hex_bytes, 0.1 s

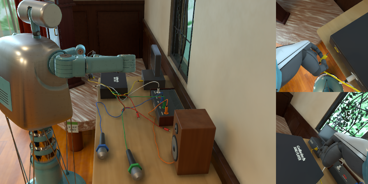R -123 695 1633, 23 90 37, 67 -42 61, 0, tips 21 44 81, 17 48 124, 6 44 74. L -322 810 1761, 32 76 -57, 7 -62 -79, 1, tips 20 -35 106, 20 -56 108, 6 -45 62. Base. Camera 862, 0 46 89, 100 -1 0

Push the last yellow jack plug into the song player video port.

90B7D386B8797E587EFFF8008008008008008008008008007FF7CD83A800800800FFF8097EA7EA8068197E9800800800800800800
